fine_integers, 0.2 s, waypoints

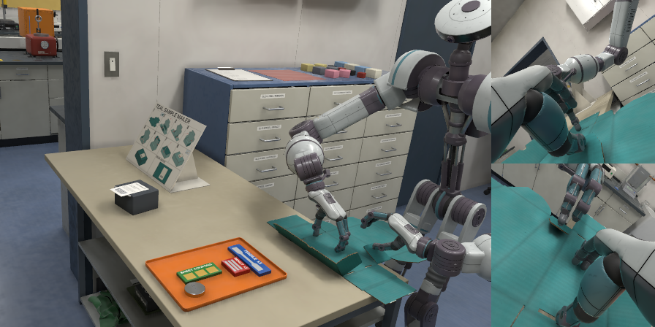R 558 20 23, 0 1 -100, -12 99 1, 90, tips 21 2 153, 30 113 154, 6 113 155. L 462 121 70, 20 -77 -61, -15 59 -79, 54, tips 21 -22 153, 30 -95 155, 6 -96 155. Base. Camera 1571 1039 759, -51 -79 -33, -85 51 9
55763,2017,2250,-1834,31334,185,9034,2147,246,15329,2999,11291,15434,593,11349,15453,46242,12064,6983,-3459,26964,-13312,5359,2143,-2164,15262,3020,-9533,15501,601,-9593,15464,0,0,0

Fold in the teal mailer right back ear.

55694,1896,1157,-1835,31414,207,7552,2135,1031,15400,2993,11361,15431,580,11008,15532,46383,11589,6313,-3553,27033,-13171,5349,2137,-2138,15258,3019,-9532,15504,602,-9605,15469,3,-4,2
